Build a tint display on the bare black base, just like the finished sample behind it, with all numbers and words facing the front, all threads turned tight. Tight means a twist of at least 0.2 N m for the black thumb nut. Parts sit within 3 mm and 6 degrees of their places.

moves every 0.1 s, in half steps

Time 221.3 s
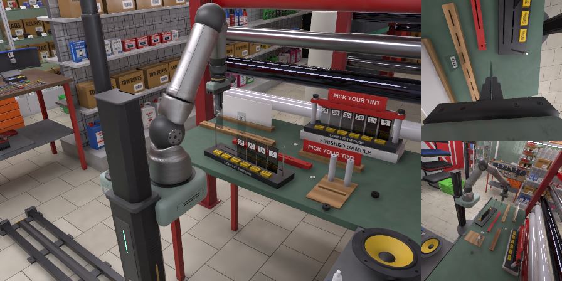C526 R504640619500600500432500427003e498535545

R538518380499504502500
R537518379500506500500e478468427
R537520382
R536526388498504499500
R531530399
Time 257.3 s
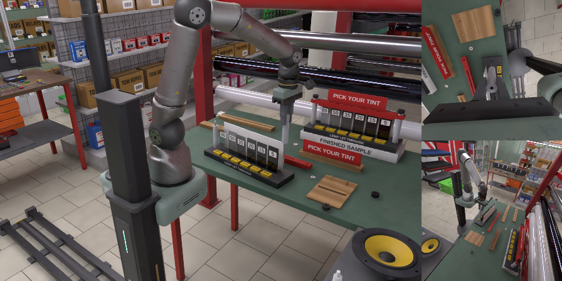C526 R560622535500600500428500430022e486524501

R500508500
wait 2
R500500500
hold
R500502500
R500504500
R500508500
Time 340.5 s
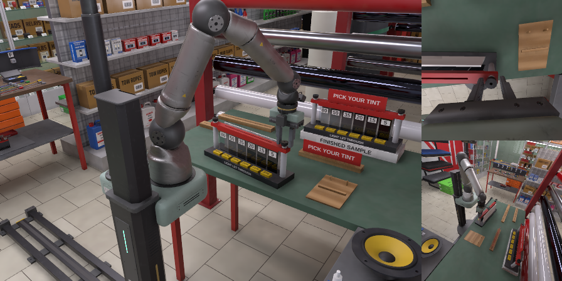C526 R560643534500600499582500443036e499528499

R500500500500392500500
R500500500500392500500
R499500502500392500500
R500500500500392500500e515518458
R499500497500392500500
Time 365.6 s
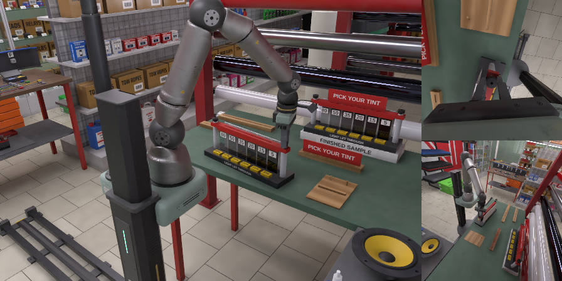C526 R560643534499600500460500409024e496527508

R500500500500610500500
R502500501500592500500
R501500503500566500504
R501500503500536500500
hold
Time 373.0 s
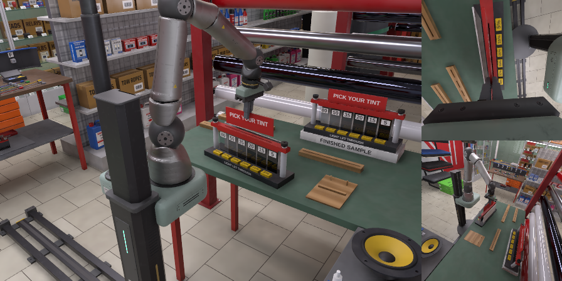C526 R530629567493600507428500431003e474521516

R493520500
R500508500
hold
hold
R499500502497500498500
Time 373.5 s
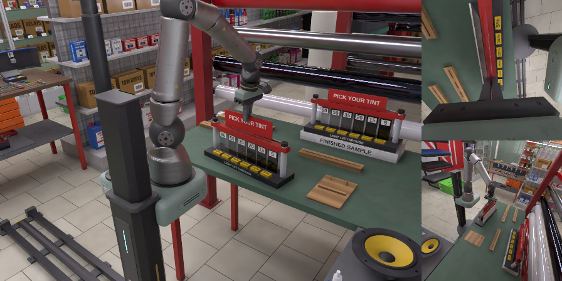C526 R529631567493600507428500431003e475521516

R499500502495500497500
R500504500
R498508499
R496508502
R494506506
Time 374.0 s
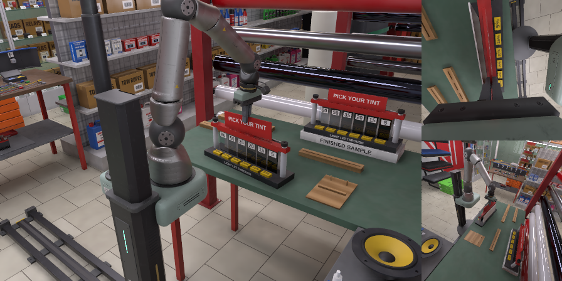C526 R528633568495600505428500431003e476521516

R496510502502498501500
R501514498504500505500
R501512498504500505500
R501508498
hold
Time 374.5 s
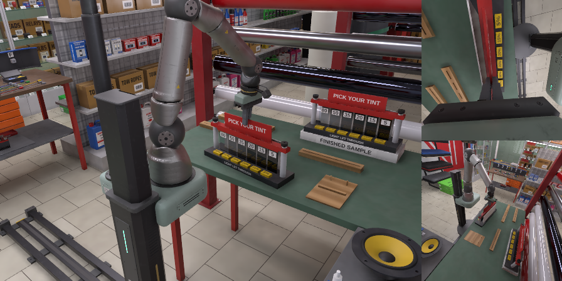C526 R528635567492599508428500430003e478522516

hold
R500502500
hold
R500502500498500499517
hold
hold
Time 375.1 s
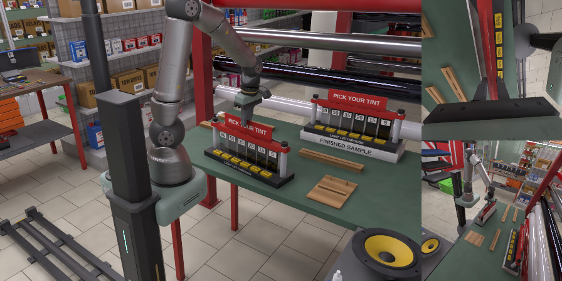C526 R528636567492599508428500430020e479522516

hold
hold
hold
R500486500
R500466500500500500540
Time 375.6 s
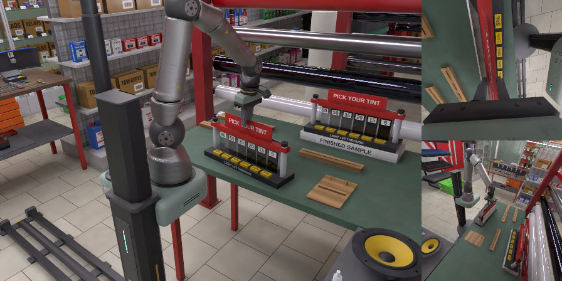C526 R528635567492599507428500430020e477522516

R500440500
R500420500
R500412500
R500414500
R500434500
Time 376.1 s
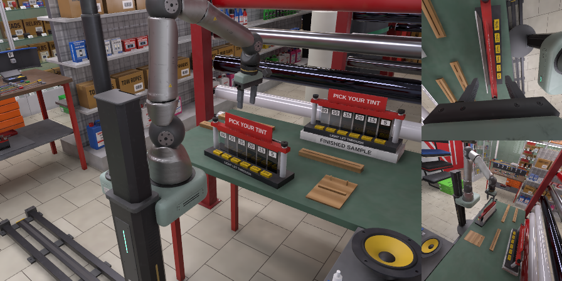C526 R528614567493599508428500430060e464520515

R500458500
R502482501
hold
R500500500
hold
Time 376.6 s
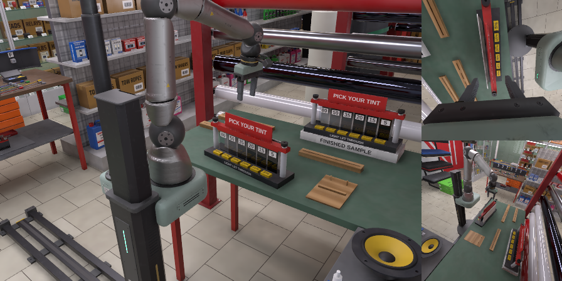C526 R528608567493599507428500430060e462520515

hold
hold
hold
hold
hold
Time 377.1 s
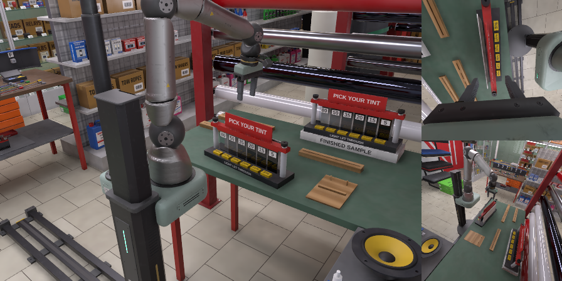C526 R528608567493599507428500430060e462520515

done
